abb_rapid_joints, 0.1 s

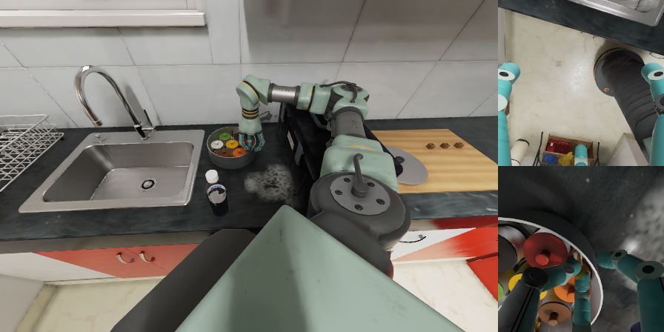R joints 79 74 -80 101 -128 108 37, 434 -462 75, 0 0 -100, -71 71 0, 15, tips 0 -9 147, 26 15 146, -7 5 147. L joints 135 23 -112 63 -104 136 -103, 521 191 435, 0 0 -100, 0 -100 0, 142, tips 0 82 147, 71 -41 147, -71 -41 147. Torso joints 355. Base. Head -48 48. Camera 78 -60 548, 45 -50 -75, -74 -67 0
T_ROB_R: MoveAbsJ [78.7,74.0,-80.5,101.2,-128.0,108.0,37.3], vmax, fine, tool0;
T_ROB_R: g_MoveTo 15.5;
T_ROB_R: Set_thumb [0.0,-8.7,147.2];
T_ROB_R: Set_index [25.6,14.8,146.4];
T_ROB_R: Set_middle [-7.0,5.5,147.4];
T_ROB_L: MoveAbsJ [134.8,23.0,-111.7,63.0,-103.6,135.8,-103.2], vmax, fine, tool0;
T_ROB_L: g_MoveTo 142.1;
T_ROB_L: Set_thumb [0.0,82.0,146.6];
T_ROB_L: Set_index [71.1,-41.0,146.5];
T_ROB_L: Set_middle [-71.1,-41.0,146.5];
Set_torso [355.2];
Set_base [0.0,0.0,0.0];
Set_head [-47.9,48.0];

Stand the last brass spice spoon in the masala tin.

T_ROB_R: MoveAbsJ [77.3,73.6,-80.5,100.8,-127.9,106.3,38.2], vmax, fine, tool0;
T_ROB_R: g_MoveTo 0.7;
T_ROB_R: Set_thumb [0.0,-0.9,143.7];
T_ROB_R: Set_index [26.0,15.3,146.5];
T_ROB_R: Set_middle [2.4,-4.0,140.8];
Set_base [0.2,0.1,0.0];
